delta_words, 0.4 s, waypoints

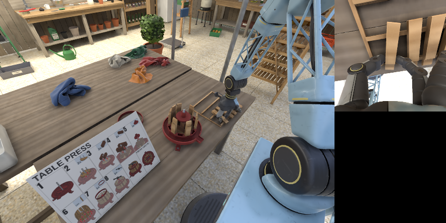R 372 715 687, 4 100 3, 82 -5 57, 24, tips 0 -25 176, 30 125 157, 0 23 178, -30 124 157. Camera 744, 1 70 72, 100 -2 0

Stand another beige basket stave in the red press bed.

R left 1 up 27 away 9 tipaway 3 tipleft 2 close 1t500499500i500498501m500498500r500497503
